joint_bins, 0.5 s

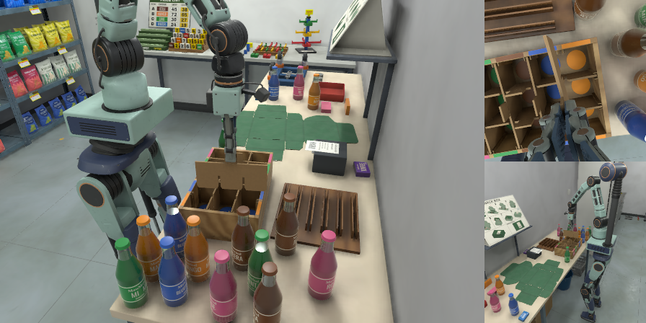R joints 27 17 7 123 -3 40 -26, 396 -138 227, 1 0 -100, 14 -99 0, 3. Torso joints 443. Base. Camera 617 -853 655, -22 83 -52, 97 26 0

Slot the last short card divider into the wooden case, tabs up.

130 125 124 138 129 121 133 0 128 128 128 128
